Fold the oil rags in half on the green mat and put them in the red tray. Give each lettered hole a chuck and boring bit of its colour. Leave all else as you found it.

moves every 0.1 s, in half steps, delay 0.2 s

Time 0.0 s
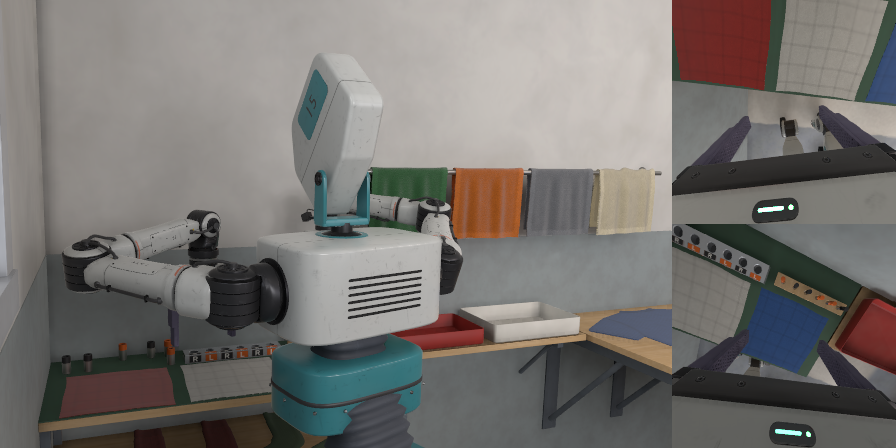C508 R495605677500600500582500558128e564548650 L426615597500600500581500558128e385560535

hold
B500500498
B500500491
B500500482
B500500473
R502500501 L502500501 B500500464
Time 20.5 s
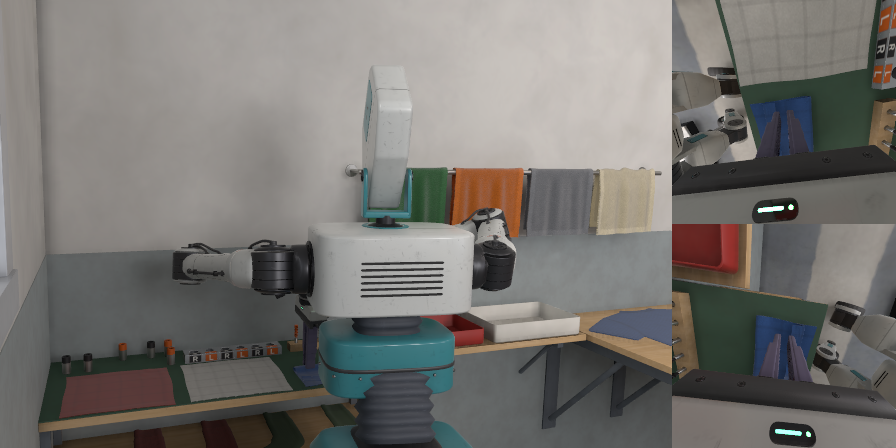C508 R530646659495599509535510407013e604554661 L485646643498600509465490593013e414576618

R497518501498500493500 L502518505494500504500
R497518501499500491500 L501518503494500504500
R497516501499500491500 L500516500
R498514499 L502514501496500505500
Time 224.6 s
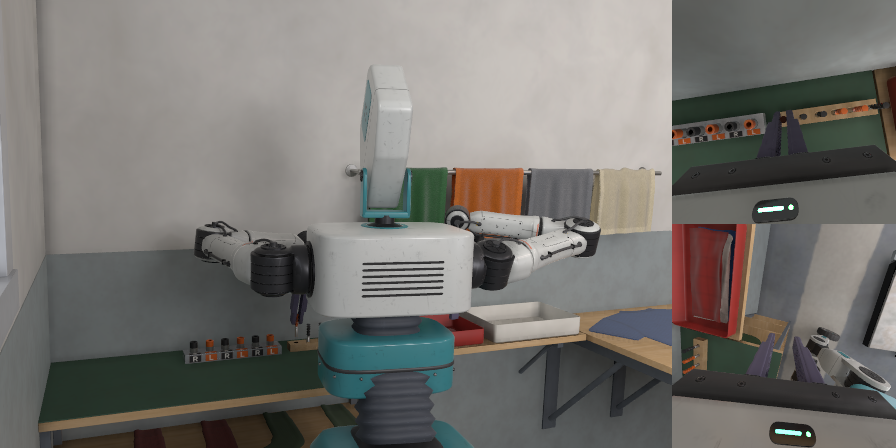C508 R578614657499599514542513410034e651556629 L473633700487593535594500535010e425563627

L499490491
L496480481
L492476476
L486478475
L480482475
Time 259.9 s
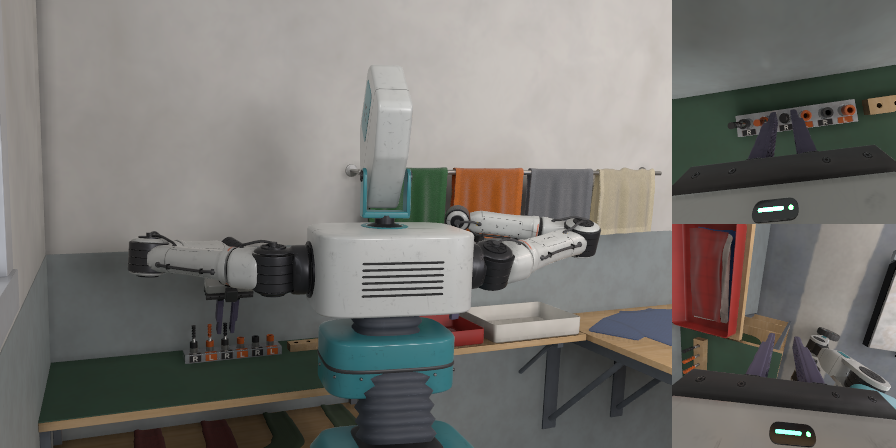C508 R578614657499599514542513410034e651556629 L423635681487593535594500535025e396566592

L510482469
L511486472
L511488476
L513488483
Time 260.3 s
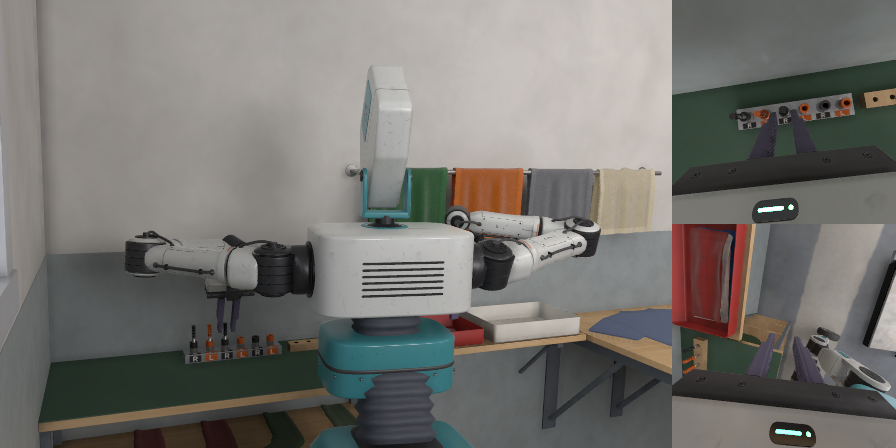C508 R578614657499599514542513410034e651556629 L425633676487592536594500535025e395565588

L527490496
L541492505
L547496512
L548498514
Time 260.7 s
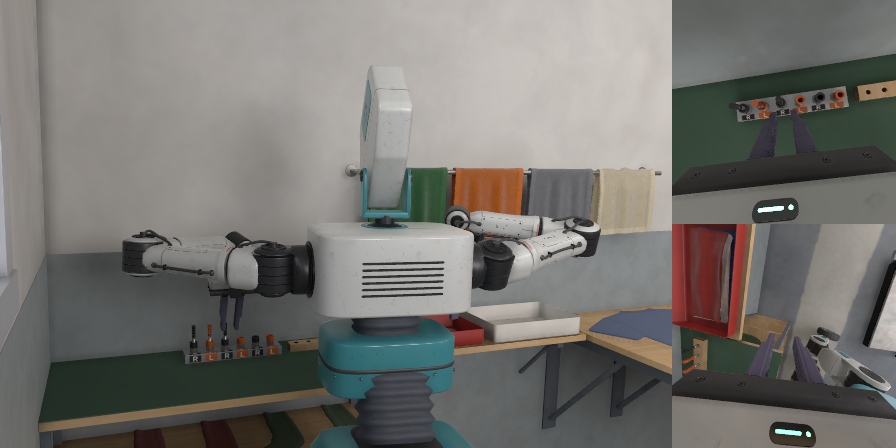C508 R578614657499599514542513410034e651556629 L428630673487592536594500535025e395564587

L549500517
L552500520
L558500522e528490549
L562500522
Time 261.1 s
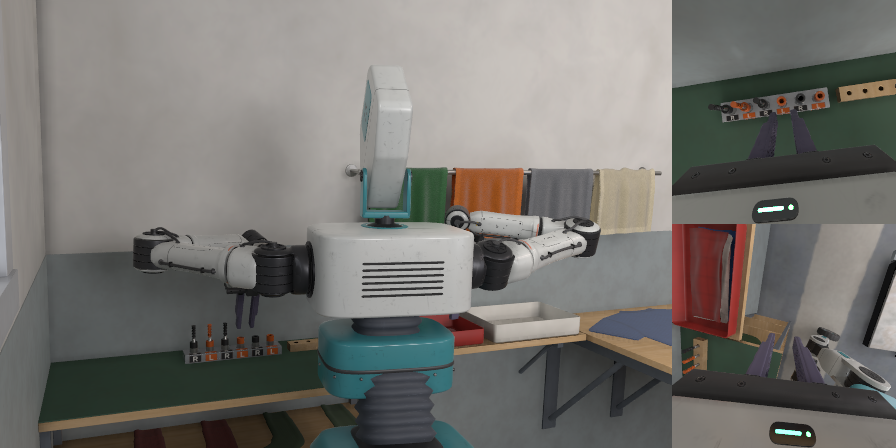C508 R578614657499599514542513410034e651556629 L440630676487593535594500535025e399564596

L564500523
L567500526501500498500
L569502527
L572502525
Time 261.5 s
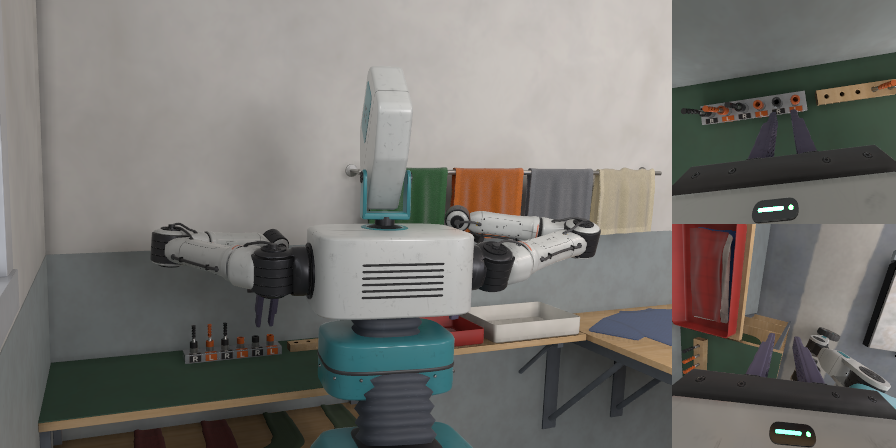C508 R578614657499599514542513410034e651556629 L453630681486593535594501535025e406562608

L572502525
L571500527
L569500527
L567502526
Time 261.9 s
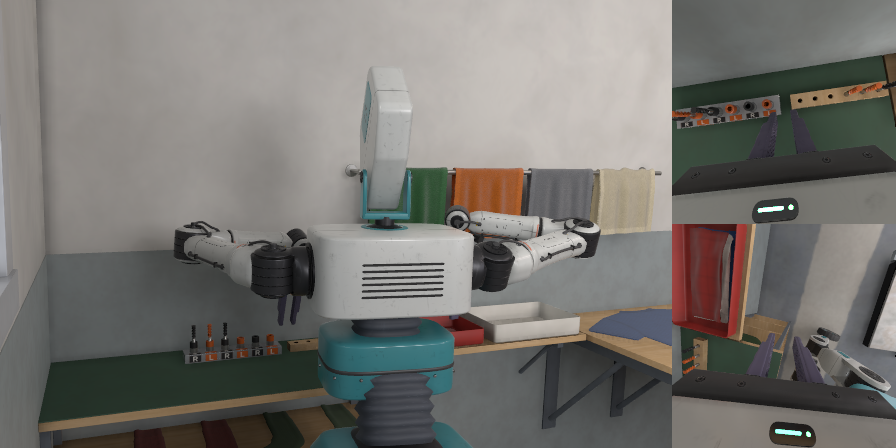C508 R578614657499599514542513410034e651556629 L467630686487593535594500535025e416563620

L565502525
L562502524
L558502522
L552502522
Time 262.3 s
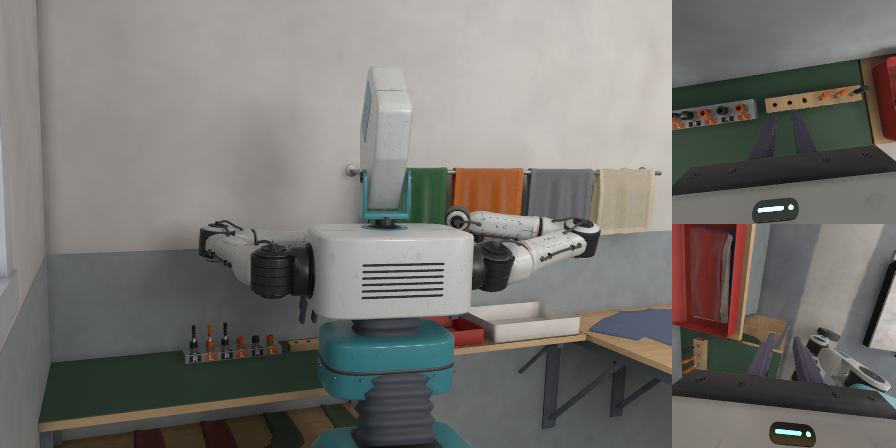C508 R578614657499599514542513410034e651556629 L484630693487593535594500535025e429563629

L546502520
L540502518
L533502515
L527502513
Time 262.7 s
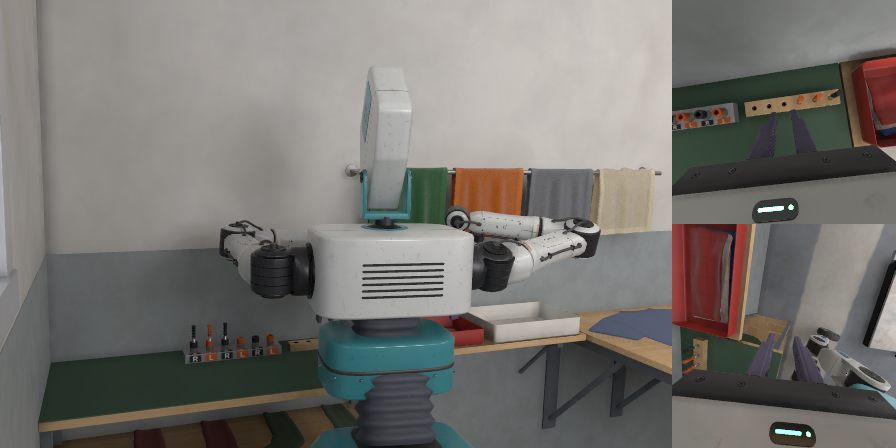C508 R578614657499599514542513410034e651556629 L494631698487593535594500535025e440564635

L519504512
L514504509
L508504507
L503506508
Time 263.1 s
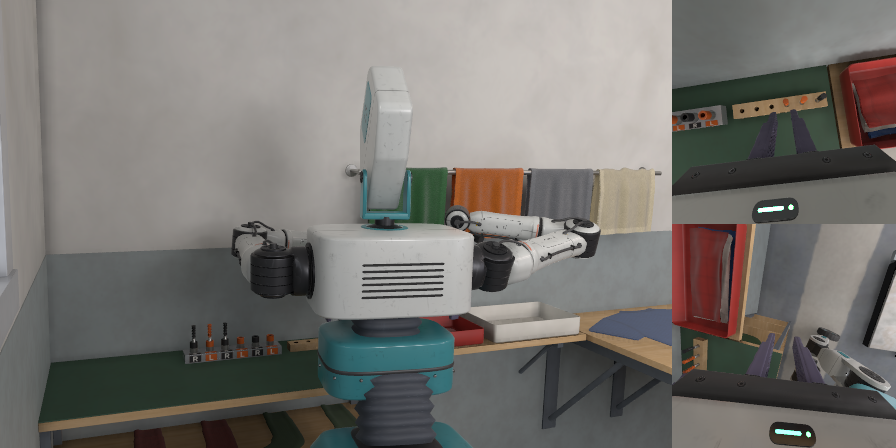C508 R578614657499599514542513410034e651556629 L501631701487593535594500535025e447564637

L497516514
L492526521
L491528524
L491528524
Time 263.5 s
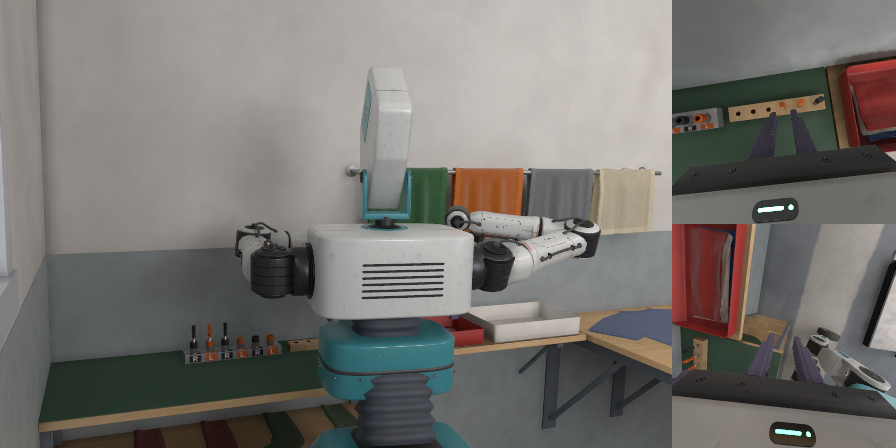C508 R578614657499599514542513410034e651556629 L502633703487593536594500535025e449565638

L492526521
L494520517
L496510509
hold
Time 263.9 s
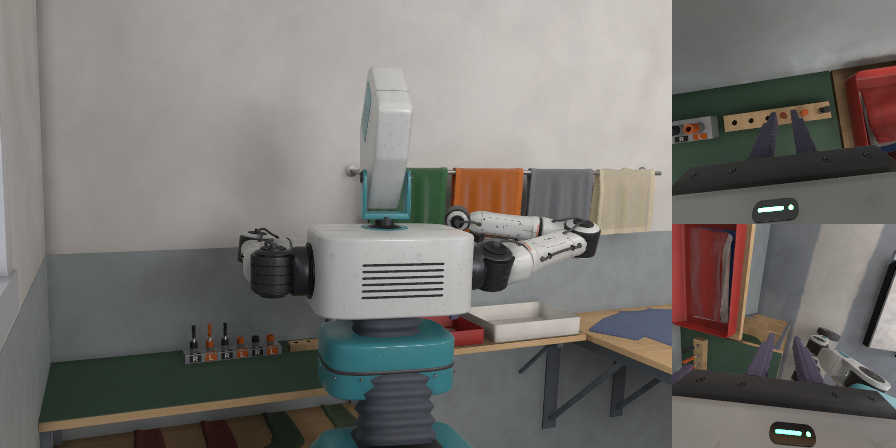C508 R578614657499599514542513410034e651556629 L500640708487593535594500535025e450569638

L500500500
hold
L500500500500500500475
hold
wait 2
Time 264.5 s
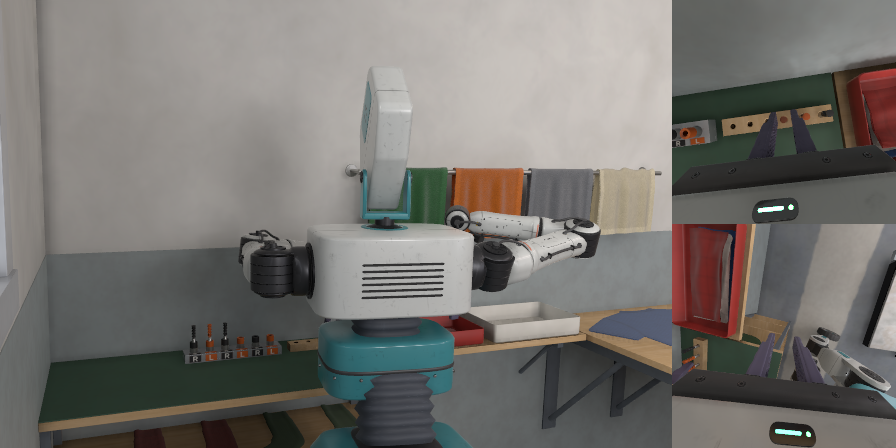C508 R578614657499599514542513410034e651556629 L500641710487593536594500535025e451570638

hold
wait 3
L500488500
L500474500
L500468500
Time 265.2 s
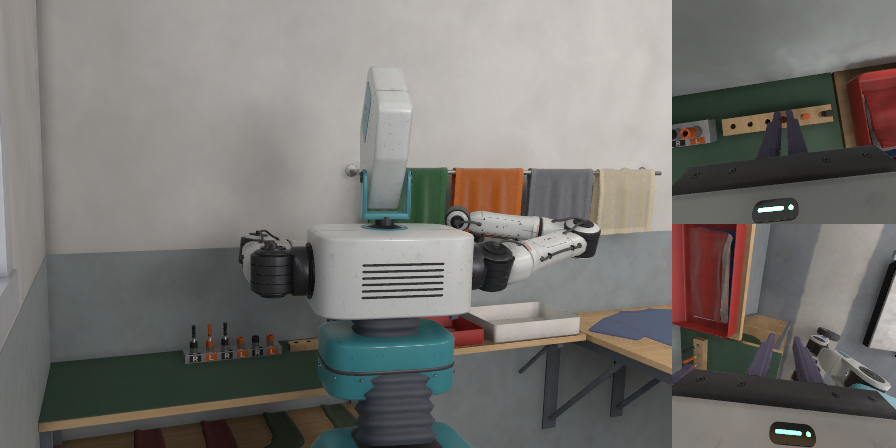C508 R578614657499599514542513410034e651556629 L500641710487593536594500535010e451570638

L500468500
L501470492
L500470483
L497470473500498500500
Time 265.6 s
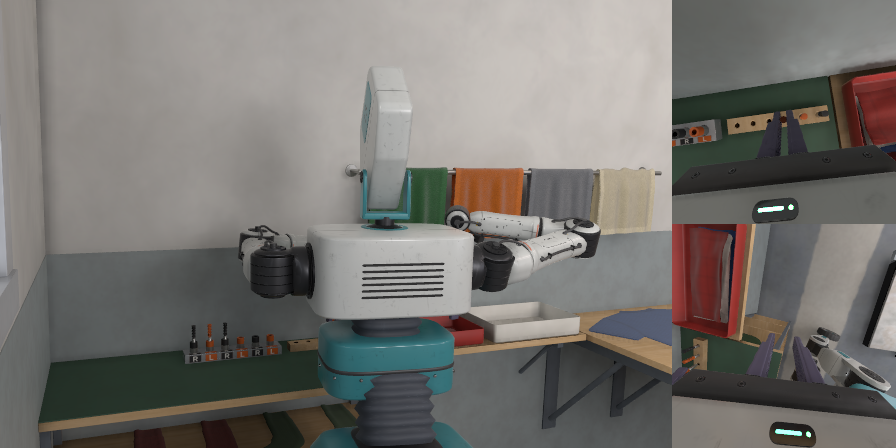C508 R578614657499599514542513410034e651556629 L500636710487593536594500535010e450566638

L496474466
L486480469
L474484473
L460490476
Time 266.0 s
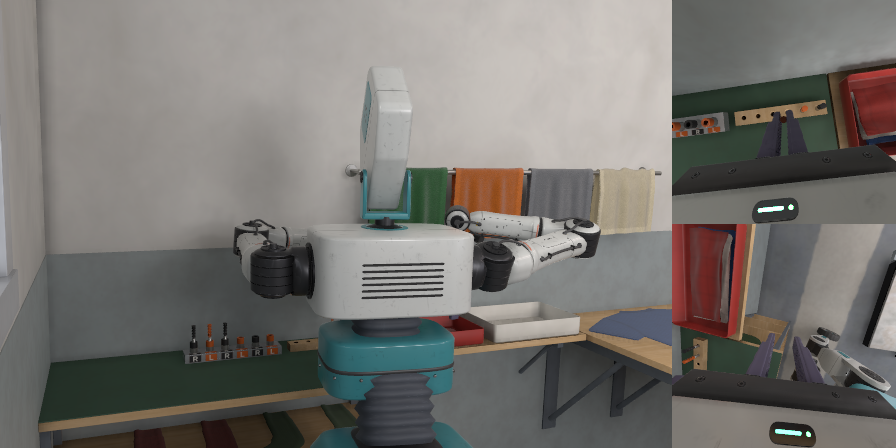C508 R578614657499599514542513410034e651556629 L499629704487592536593499536010e447563637

L454494476
L450496479
L450498481
L450500481
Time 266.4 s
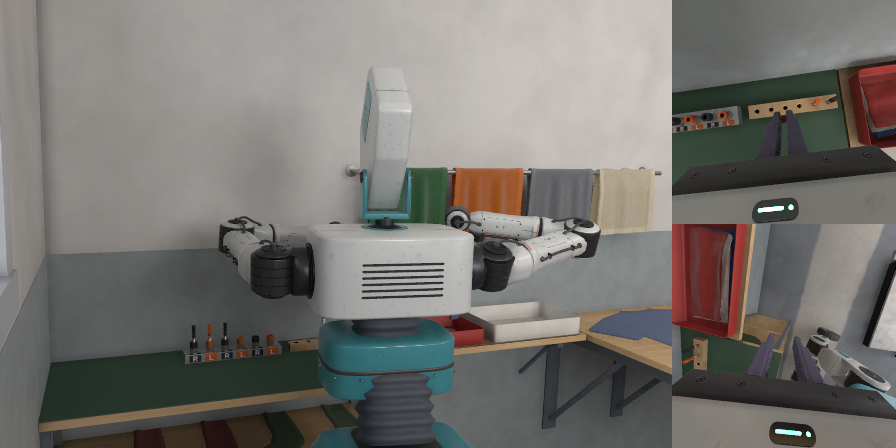C508 R578614657499599514542513410034e651556629 L492626698487592536594499535010e437561633

L447500482
L447498482
L447498482
L445498481
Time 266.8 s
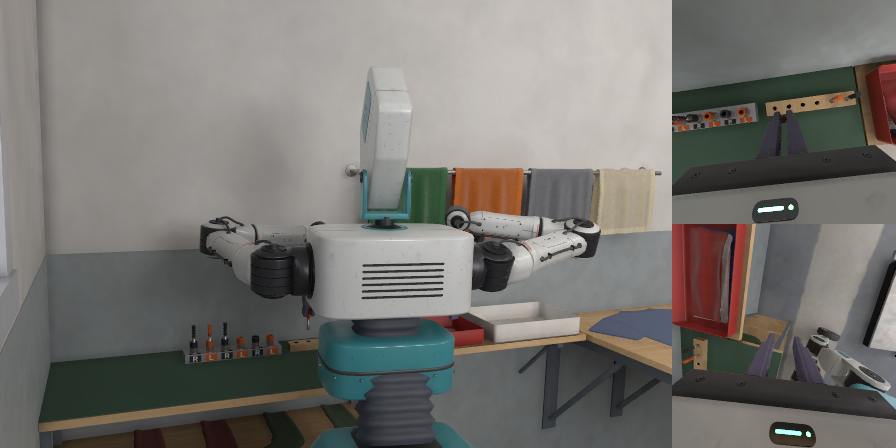C508 R578614657499599514542513410034e651556629 L482626694487592536594499535010e427561628

L445500481
L445500481
L447500482
L447500482
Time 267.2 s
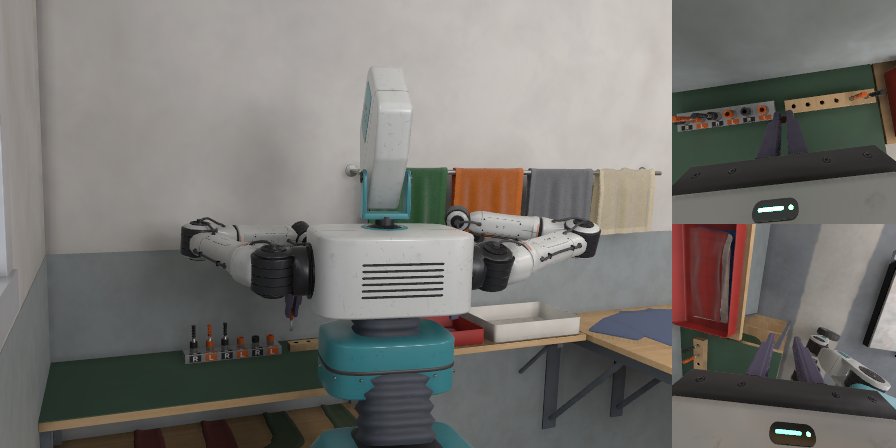C508 R578614657499599514542513410034e651556629 L468625690487592536594499535010e417561620

L449500482
L451500483
L454500485
L456500485
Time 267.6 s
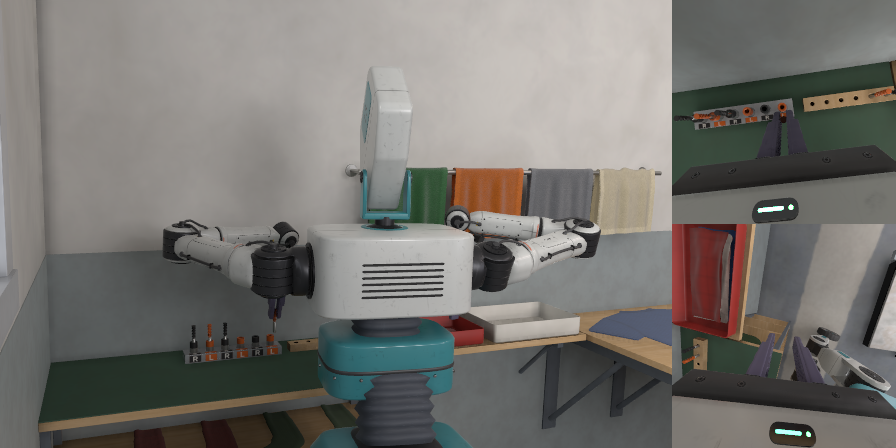C508 R578614657499599514542513410034e651556629 L457625685487592536594499535010e409561612

L458500486
L463498486
L464498488
L461500496
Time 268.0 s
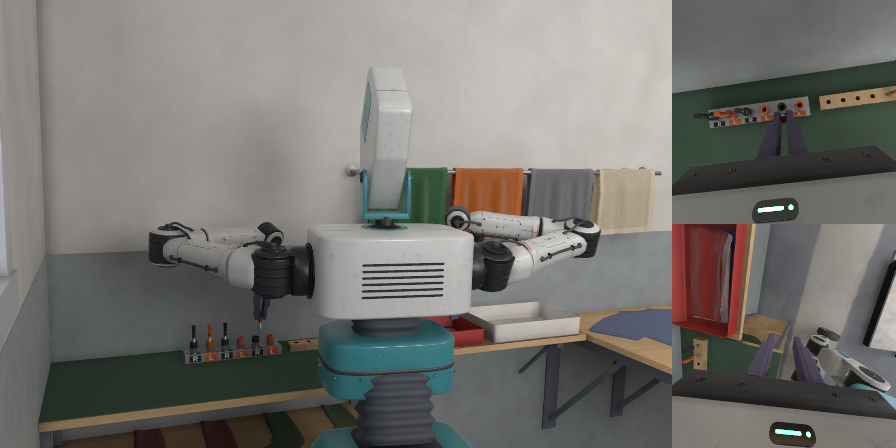C508 R578614657499599514542513410034e651556629 L447625682487593536594499535010e403562604

L463500503
L468500511
L472502517
L479506520
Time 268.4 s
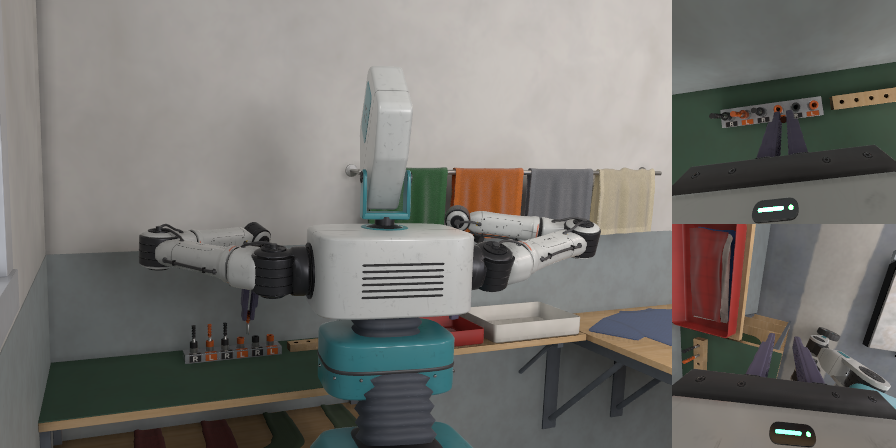C508 R578614657499599514542513410034e651556629 L439625681487593535594500535010e400563599

L488510519
L495508513
L499504504
hold
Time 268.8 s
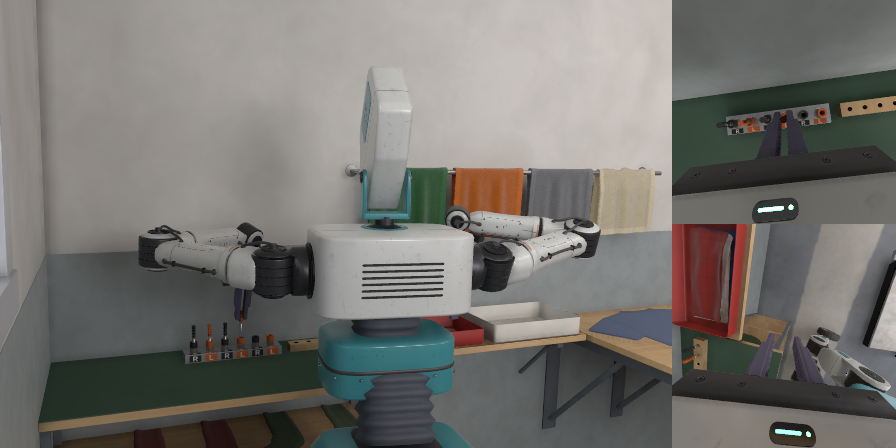C508 R578614657499599514542513410034e651556629 L434626685487593535593500536010e400563599

hold
L498502499
L498506499
L500508500
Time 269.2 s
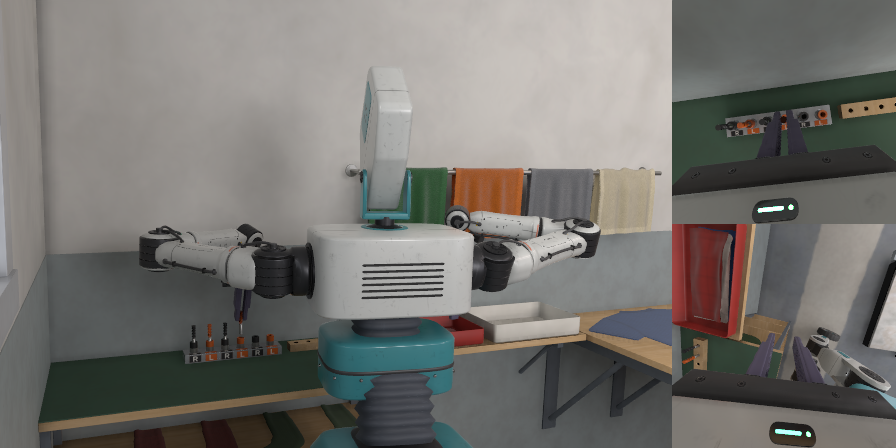C508 R578614657499599514542513410034e651556629 L434627685487593536593500536010e400564599

L500508500
L500508500
L500508500e500494500
L500510500
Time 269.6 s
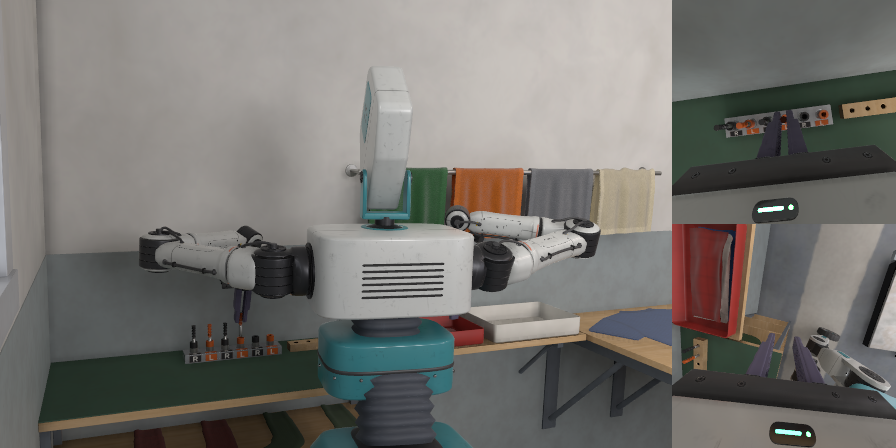C508 R578614657499599514542513410034e651556629 L434628685487593535593500536010e400564599

L500510500
L500512500
L500512500
L500512500
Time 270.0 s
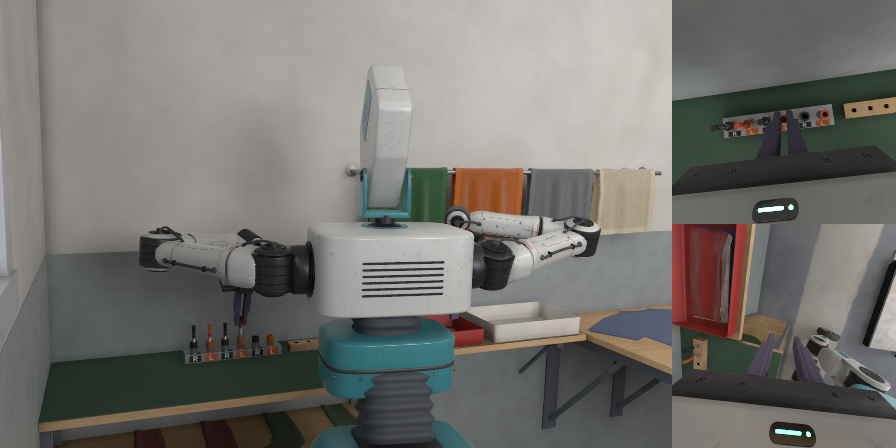C508 R578614657499599514542513410034e651556629 L434631685487593535593500536010e400564599

L500510500
L500510500
L500510500
L500510500
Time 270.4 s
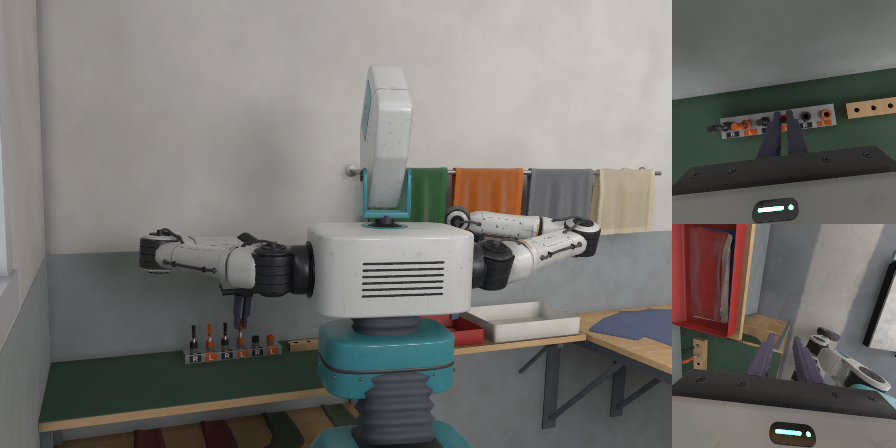C508 R578614657499599514542513410034e651556629 L433633685487593535593500536010e400565599

L500508500
L500506500
L500508500
L500510500
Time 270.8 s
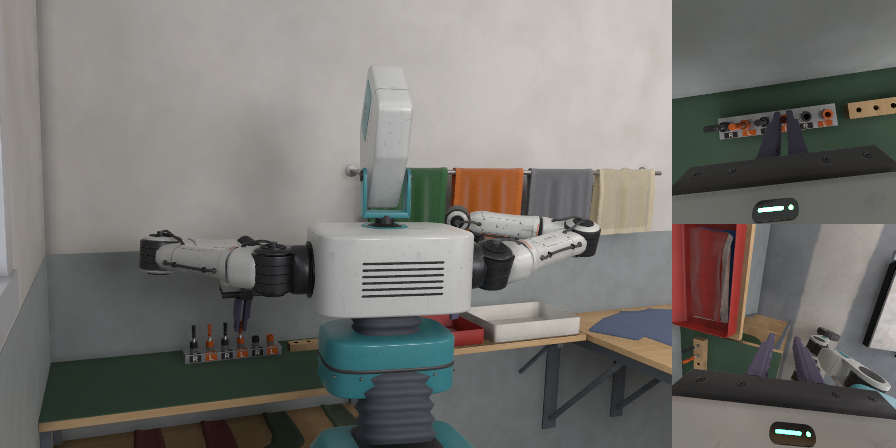C508 R578614657499599514542513410034e651556629 L433635685487592536593500536010e400566599

hold
hold
L498506499
L500502500498500499515
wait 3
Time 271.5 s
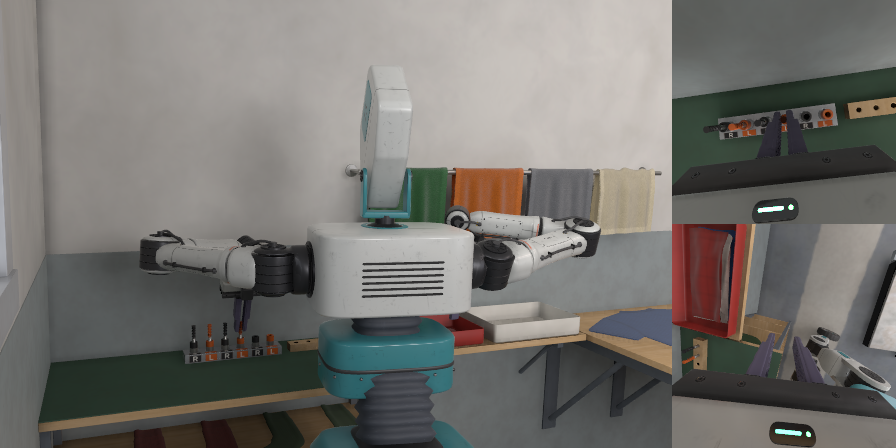C508 R578614657499599514542513410034e651556629 L433635685487593535593500536010e400566600

hold
hold
hold
hold
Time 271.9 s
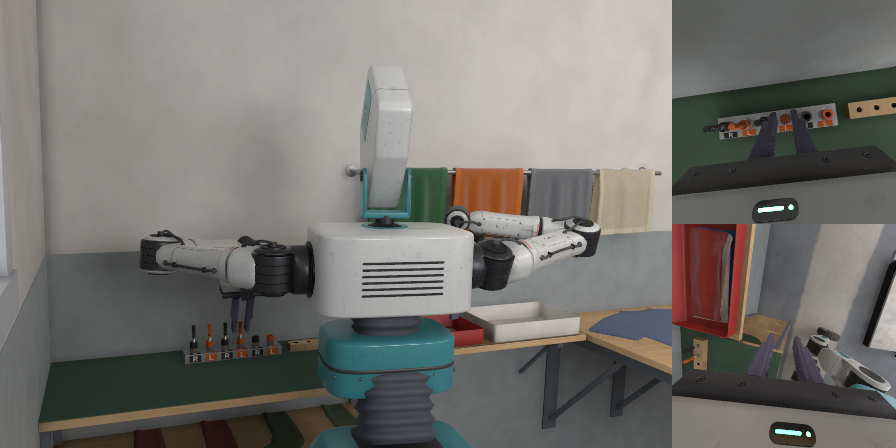C508 R578614657499599514542513410034e651556629 L433635685487593535593500536025e400566600

hold
L503492486
L509484471
L510482469
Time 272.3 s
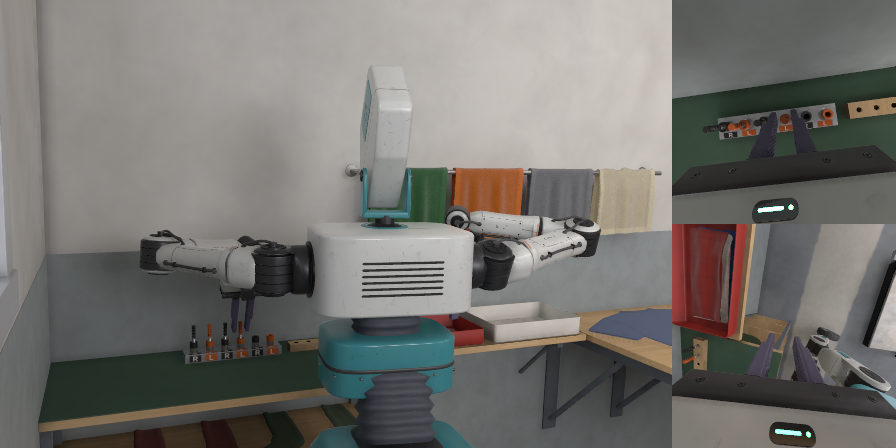C508 R578614657499599514542513410034e651556629 L434635685487593535593500536025e400566600

L511486472
L511488476
L515490484
L528492494
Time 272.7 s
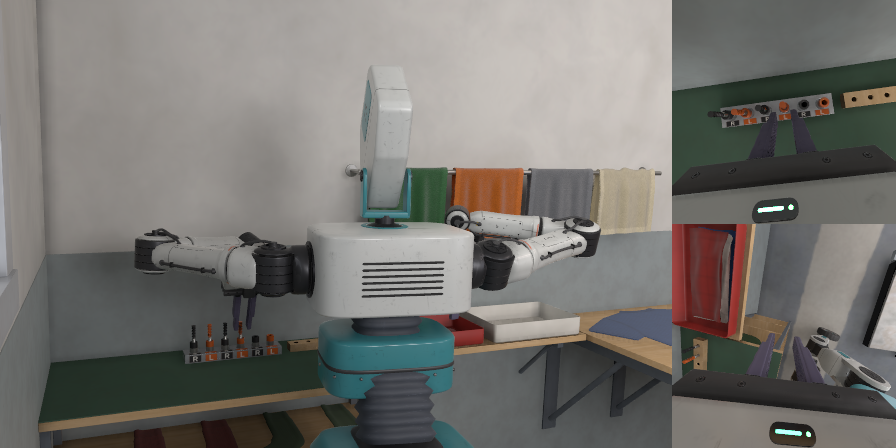C508 R578614657499599514542513410034e651556629 L436632678487593535593500536025e398565596

L544494504500502500500
L549496512
L547498516
L549500517
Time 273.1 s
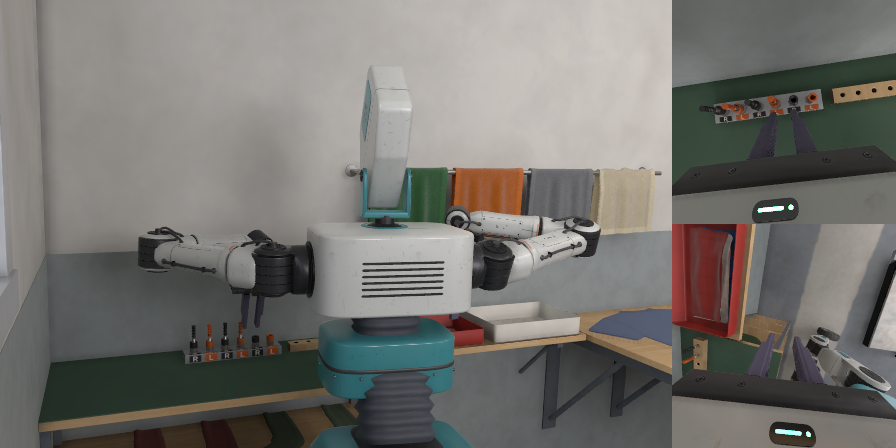C508 R578614657499599514542513410034e651556629 L443630678487593535594500535025e400564598

L553502518
L556502522
L560500523
L566500523
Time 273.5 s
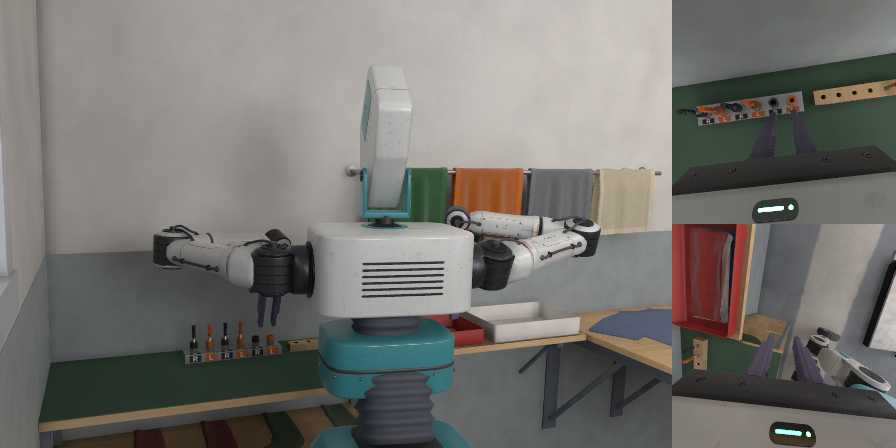C508 R578614657499599514542513410034e651556629 L453630681487593535594500535025e405564608

L570502525e553494552
L570502525
L572500525
L574500526
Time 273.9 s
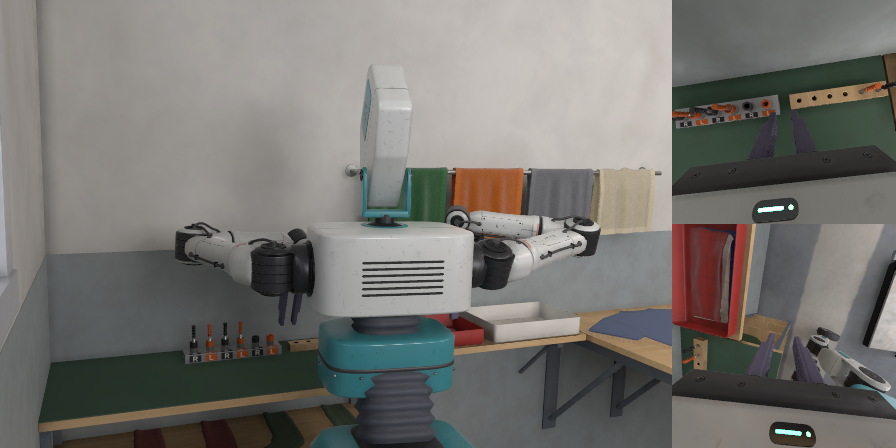C508 R578614657499599514542513410034e651555629 L469630687487593535594500535025e415563619

L573500528
L573502528
L571502527
L569500527
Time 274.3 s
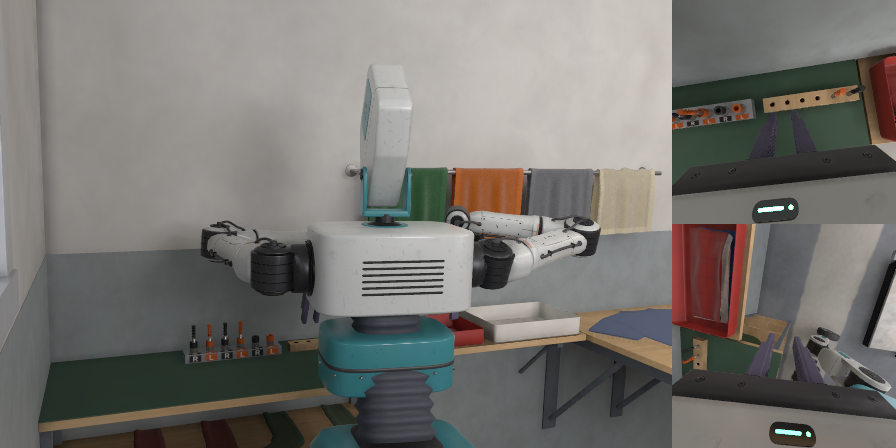C508 R578614657499599514542513410034e651555629 L485630694487593535594500535025e429563629

L567500526
L563502524
L560502523
L553502523
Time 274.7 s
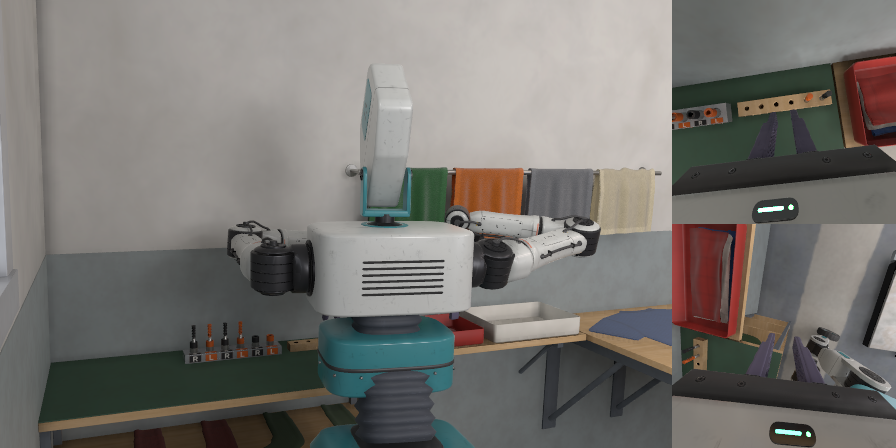C508 R578614657499599514542513410034e651555629 L500631699487593535594500535025e444564636

L548502521
L542502518
L538504517
L531504514
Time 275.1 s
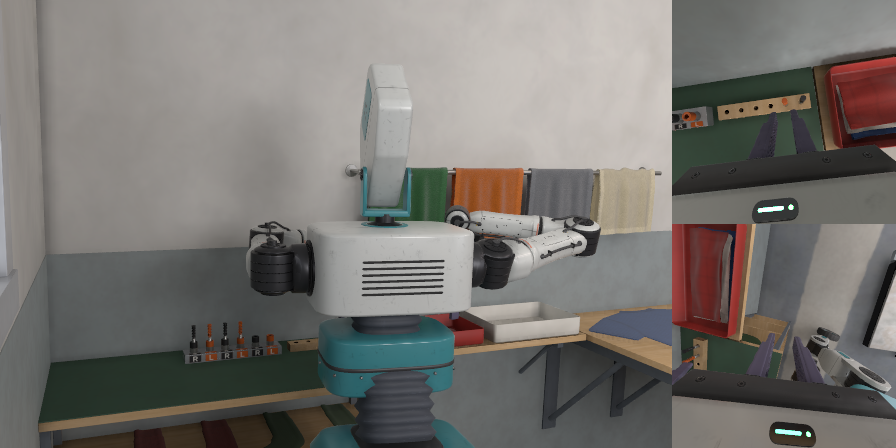C508 R578614657499599514542513410034e651555629 L511631704487593535594500535025e457565639

L525502512
L518502509
L514504508
L508504507
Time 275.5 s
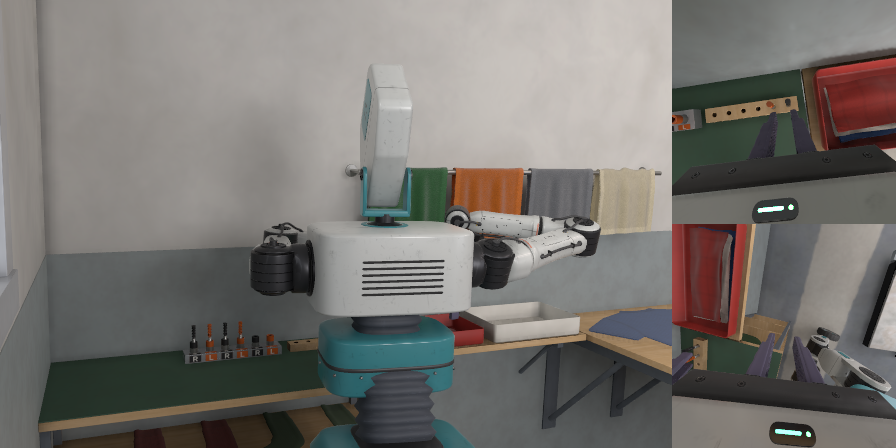C508 R578614657499599514542513410034e651555629 L518632707487593535594500535025e465565640

L502506507
L497516514
L494524521
L493528525
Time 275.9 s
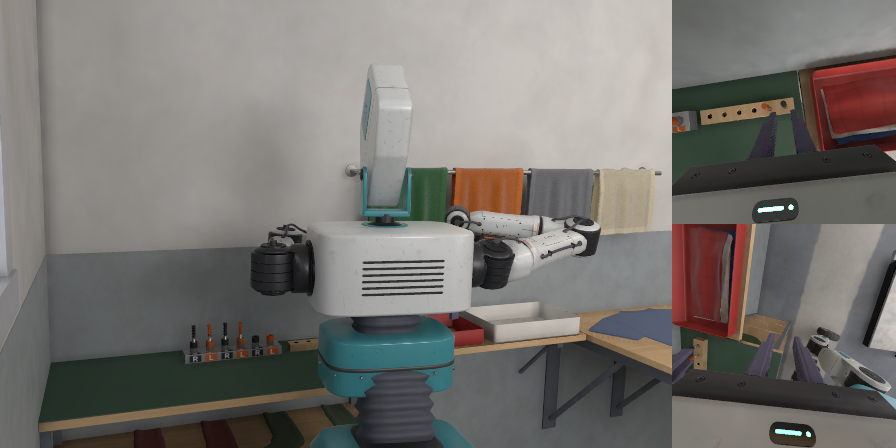C508 R578614657499599514542513410034e651555629 L520633709487593535594500535025e468566640

L491528524
L492524521500500500500
L494520517
L498512510
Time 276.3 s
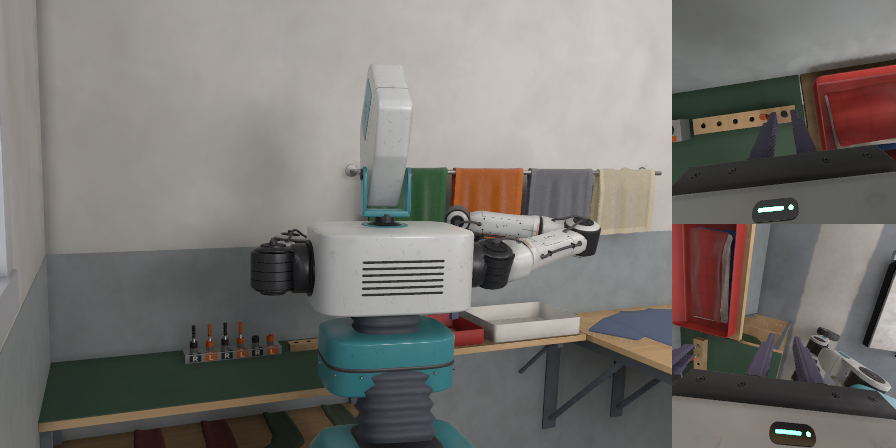C508 R578614657499599514542513410034e651555629 L518639714487593535594500535025e471569640

L499504504
hold
hold
L500500500500500500475
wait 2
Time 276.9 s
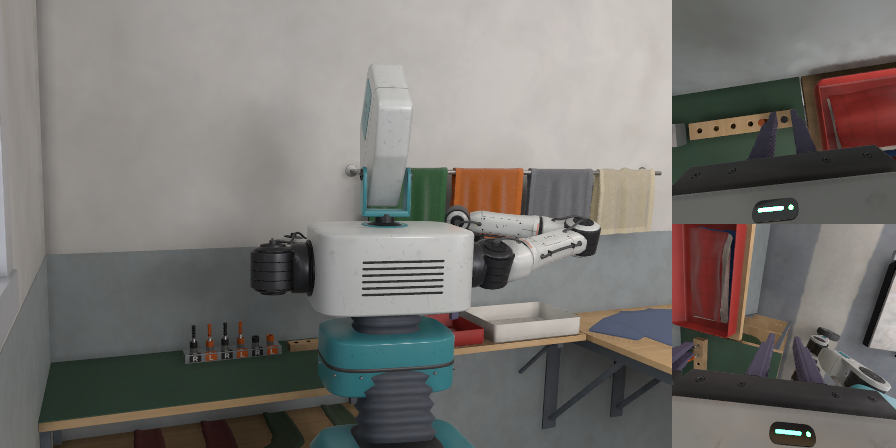C508 R578614657499599514542513410034e651555629 L517641716487593535594500535025e473571640

hold
hold
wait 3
L500488500
L500476500
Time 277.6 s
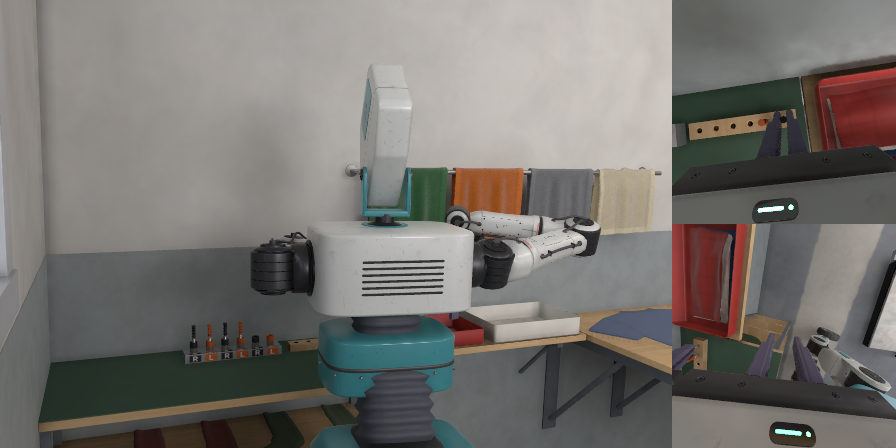C508 R578614657499599514542513410034e651555629 L517641716487593535594500535010e473571640

L500470500
L500470500
L500470494
L499470485
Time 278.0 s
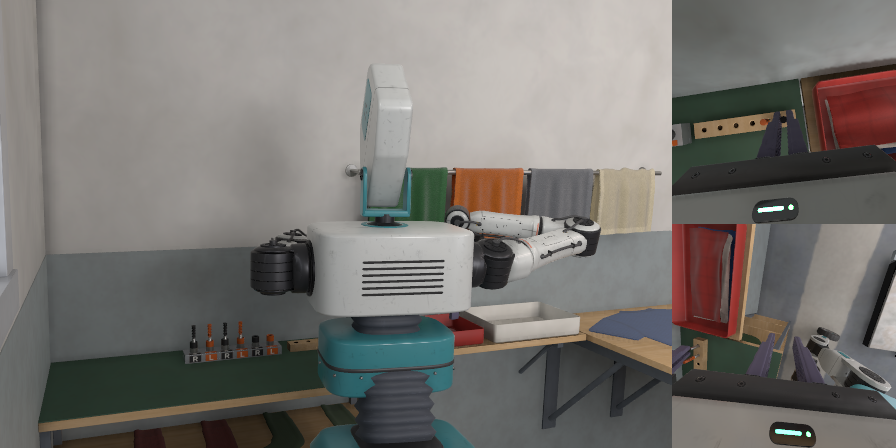C508 R578614657499599514542513410034e651555629 L517637716487593535594500535010e473569640

L499472474
L497474469
L488480470
L480484475
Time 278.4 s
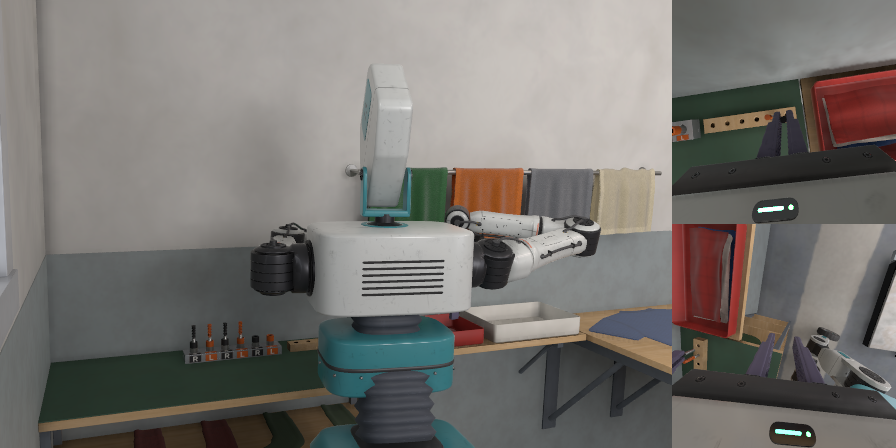C508 R578614657499599514542513410034e651555629 L517631713487593535594500535010e469565640

L467488474
L458490475
L455494478
L453498482
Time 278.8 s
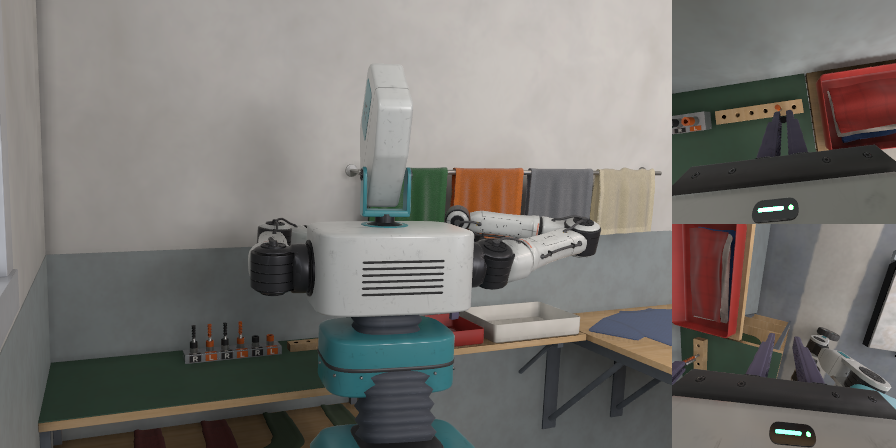C508 R578614657499599514542513410034e651555629 L513627707487593535594500535010e460562640

L451500483
L451500483
L449498482
L447498482
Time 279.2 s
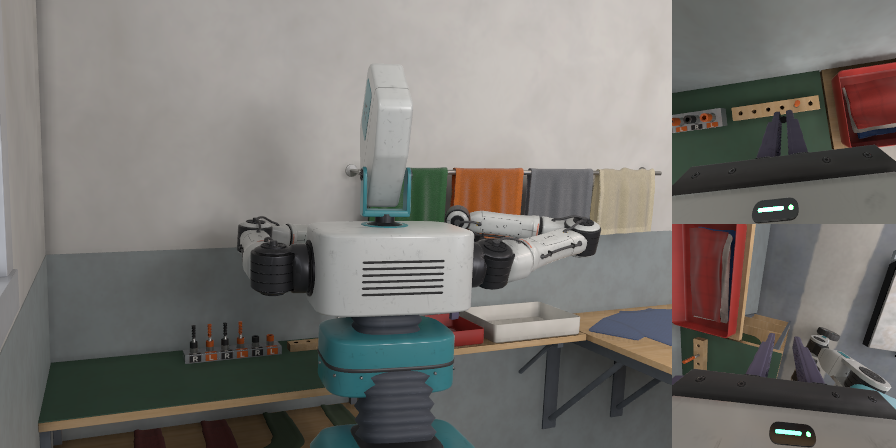C508 R578614657499599514542513410034e651555629 L502626702487593535594500535010e448561637

L447500482
L447500482
L447500482
L445500481
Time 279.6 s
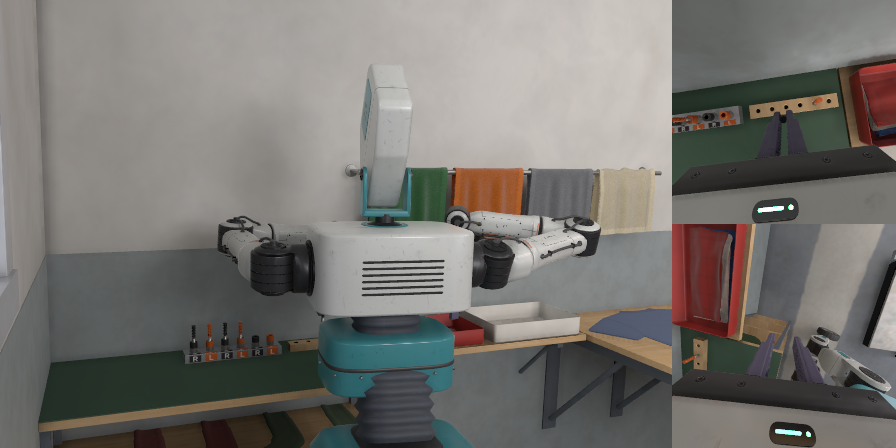C508 R578614657499599514542513410034e651555629 L491626698487593535594500535010e437561633

L448500480
L448500480
L449500482
L449500482
